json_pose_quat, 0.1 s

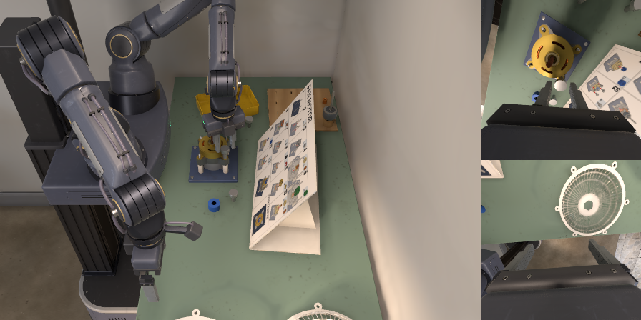R 231 -542 256, 0 0 -100, 0 -100 0, 110. L 353 -58 126, 0 0 -100, 92 38 0, 35. Base. Camera 402 -1026 1086, 0 69 -73, 100 0 0
{"right": {"position": [0.231, -0.542, 0.256], "rotation": [0.001, -1.000, 0.000, 0.001], "gripper": 0.110}, "left": {"position": [0.353, -0.058, 0.126], "rotation": [0.001, -0.556, -0.831, -0.001], "gripper": 0.035}, "base": [0.000, 0.000, 0.000]}

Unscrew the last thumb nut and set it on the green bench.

{"right": {"rotation": [0.000, -1.000, 0.000, 0.001]}, "left": {"position": [0.352, -0.058, 0.114], "rotation": [0.000, -0.560, -0.828, -0.001]}}
